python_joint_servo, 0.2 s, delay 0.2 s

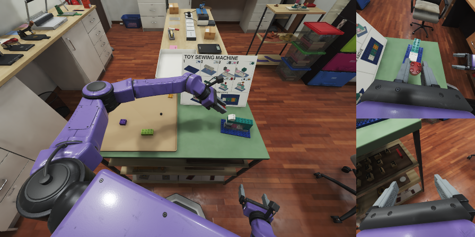R joints 130 135 -15 131 147 -44 -90, 336 -260 719, 82 0 -57, 0 -100 0, 94. L joints 83 37 89 89 101 45 -49, 588 -5 948, 21 -76 -62, -96 -27 0, 30. Torso joints 726. Base. Head 23 54. Camera 118 29 1433, 54 23 -81, 39 -92 0
right.servo_j([2.267, 2.353, -0.255, 2.279, 2.570, -0.762, -1.570])
right.gripper.move(0.094)
left.servo_j([1.443, 0.648, 1.561, 1.555, 1.758, 0.788, -0.851])
left.gripper.move(0.030)
torso.move(0.726)
base.move(0.000, 0.000, 0.000)
head.move(0.401, 0.938)

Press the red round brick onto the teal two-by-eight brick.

right.servo_j([2.266, 2.353, -0.255, 2.279, 2.568, -0.761, -1.570])
left.servo_j([1.412, 0.354, 1.590, 1.236, 1.809, 0.857, -1.018])
left.gripper.move(0.000)
